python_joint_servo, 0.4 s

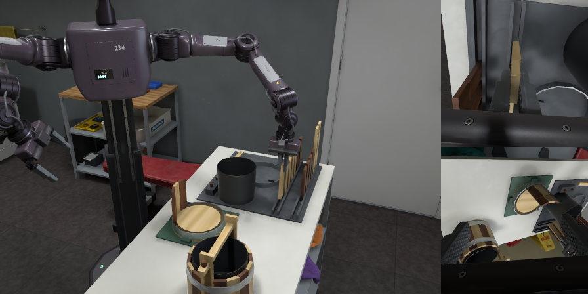R joints 117 41 -128 81 -57 55 73, 538 -184 1216, -19 53 -82, -86 32 40, 110. L joints 89 77 -120 71 -61 10 -131, 404 588 993, 0 0 -100, -61 -79 0, 9. Torso joints 922. Base. Camera 1660 -6 1778, -86 24 -45, 27 96 -1
right.servo_j([2.044, 0.719, -2.229, 1.410, -1.003, 0.957, 1.269])
right.gripper.move(0.110)
left.servo_j([1.561, 1.352, -2.088, 1.237, -1.061, 0.166, -2.295])
left.gripper.move(0.009)
torso.move(0.922)
base.move(0.000, 0.000, 0.000)

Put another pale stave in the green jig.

right.servo_j([2.043, 0.717, -2.230, 1.406, -1.002, 0.959, 1.267])
left.servo_j([1.607, 1.385, -1.980, 1.549, -1.190, 0.015, -1.896])
left.gripper.move(0.000)
